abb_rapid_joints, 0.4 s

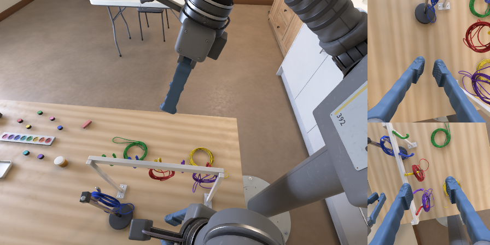R joints 122 12 -92 81 -111 109 -140, 560 25 442, 31 7 -95, -8 -99 -9, 60. L joints 99 62 -89 118 -124 92 -164, 541 259 260, 38 -14 -91, -25 -97 4, 16. Camera 506 287 707, 7 -58 -81, -99 -12 0
T_ROB_R: MoveAbsJ [122.0,12.5,-91.8,81.2,-110.6,109.0,-140.3], vmax, fine, tool0;
T_ROB_R: g_MoveTo 59.8;
T_ROB_L: MoveAbsJ [99.1,62.2,-88.9,117.8,-123.6,91.6,-164.5], vmax, fine, tool0;
T_ROB_L: g_MoveTo 15.8;

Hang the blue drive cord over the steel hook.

T_ROB_R: MoveAbsJ [124.1,15.7,-91.8,82.8,-108.1,112.6,-141.2], vmax, fine, tool0;
T_ROB_L: MoveAbsJ [83.8,59.6,-88.6,108.4,-130.4,63.9,-163.5], vmax, fine, tool0;
